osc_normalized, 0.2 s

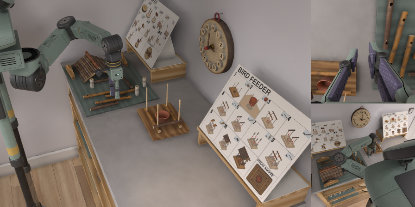R 579 -74 121, 1 0 -100, -1 100 0, 22. Base. Camera 233 -1357 982, 32 76 -57, 92 -38 1

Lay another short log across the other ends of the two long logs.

[-0.144, 0.184, -0.177, 0.001, 0.002, 0.018, 0.64, 0.000, 0.000, 0.000]
